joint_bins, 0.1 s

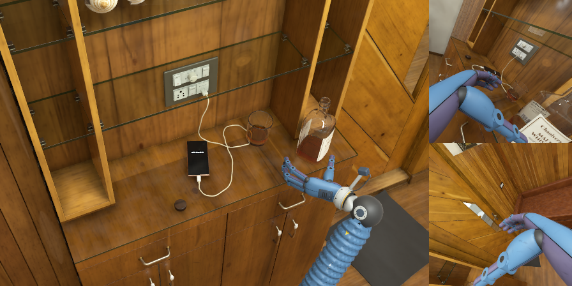R joints 113 43 -56 122 -110 90 -29, 573 -58 555, 51 81 -30, 76 -59 -27, 116, tips 15 -27 139, 23 111 142, 6 111 142, -11 111 137. L joints 20 13 -7 132 -57 -98 119, 632 437 95, 87 45 -20, 46 -89 2, 116, tips 15 27 139, 23 -111 142, 6 -111 142, -11 -111 138. Torso joints 347. Camera -402 411 1331, 62 19 -76, 33 -94 3

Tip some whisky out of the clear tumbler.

128 128 128 128 128 128 128 255 128 128 128 128 128 128 128 128 128 128 128 128 124 132 137 130 139 132 124 255 128 128 128 128 128 128 128 128 128 128 128 128 128
